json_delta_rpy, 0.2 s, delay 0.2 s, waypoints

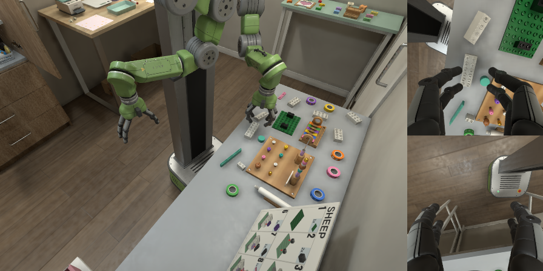R 50 -406 102, 0 0 -100, 0 100 0, 126, tips 18 -74 147, 18 74 147, -18 74 147, -18 -74 147. L 335 6 80, 0 0 -100, 89 45 0, 47, tips 18 32 147, 18 -32 147, -18 -32 147, -18 32 147. Base. Camera 681 -634 786, -48 44 -76, 68 74 0

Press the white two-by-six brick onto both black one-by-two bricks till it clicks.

{"right": {"position": {"x": 0.6, "y": 0.2, "z": 0.1}, "rotation": {"roll": -0.1, "pitch": 0.0, "yaw": 0.1}}, "left": {"position": {"x": -13.3, "y": -16.8, "z": -9.5}, "rotation": {"roll": -0.2, "pitch": 0.3, "yaw": -12.0}, "thumb": {"thumb_x": 0.0, "thumb_y": 0.7, "thumb_z": -0.3}, "index": {"index_x": 0.0, "index_y": 0.1, "index_z": 0.1}, "middle": {"middle_x": 0.0, "middle_y": 0.7, "middle_z": -0.1}, "ring": {"ring_x": 0.0, "ring_y": 0.2, "ring_z": 0.0}}, "base": {"forward": 0.4, "left": -0.2, "turn_left": 0.0}}
